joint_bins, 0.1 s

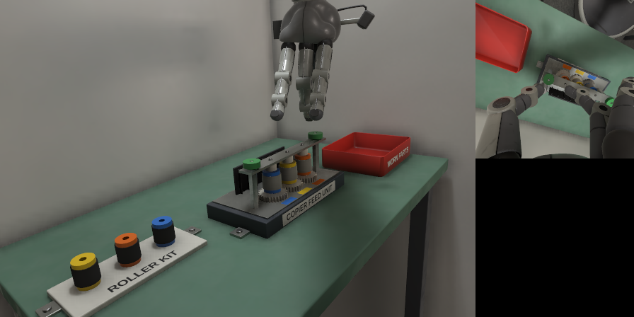R joints -22 44 -59 87 15 85 171, 635 -164 164, 0 0 -100, -52 85 0, 38, tips 0 -32 176, 30 122 159, 0 29 178, -30 122 159. Torso joints 687. Camera 180 319 276, 79 -54 -30, -58 -81 -9

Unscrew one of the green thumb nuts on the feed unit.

123 144 107 127 143 144 128 64 128 128 128 128 128 128 128 128 128 128 128 128 129
